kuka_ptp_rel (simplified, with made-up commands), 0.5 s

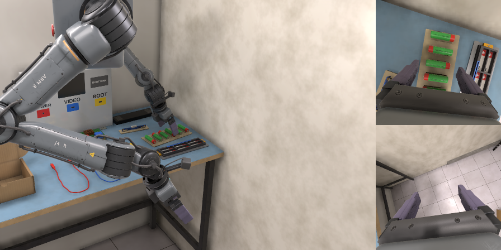R joints -55 6 24 131 -39 -37 -156, 218 -316 203, 53 11 -84, 16 -99 -3, 94. L joints 0 60 -52 87 -10 -36 -80, 348 459 43, 37 18 -91, 45 -90 0, 94. Torso joints 657. Base. Camera -37 -1276 969, 24 86 -45, 97 -24 6

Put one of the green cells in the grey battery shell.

L: PTP_REL {A1 1.24, A2 -2.39, A3 -0.52, A4 -4.17, A5 0.35, A6 1.68, A7 -1.55}
L: GRIP(58.0)
